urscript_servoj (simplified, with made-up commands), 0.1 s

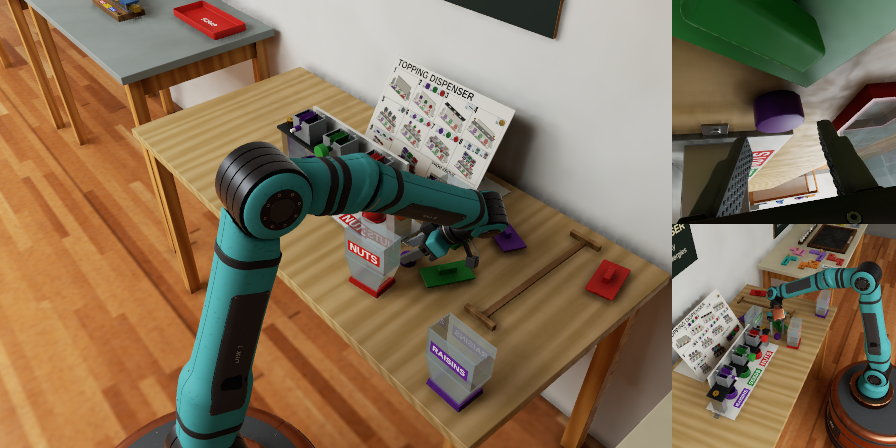R joints 3 14 109 37 86 -135, 656 105 39, -36 61 -71, -87 -50 0, 54. Base. Camera -52 -683 1000, 41 65 -64, 83 -56 -4
servoj([0.0467, 0.2481, 1.9078, 0.6406, 1.4983, -2.3643])
rq_move(131)
set_base([0.000, 0.000, 0.0000])

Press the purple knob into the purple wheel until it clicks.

servoj([0.0474, 0.2629, 1.9246, 0.6416, 1.4726, -2.3836])
set_base([0.000, 0.000, -0.0003])
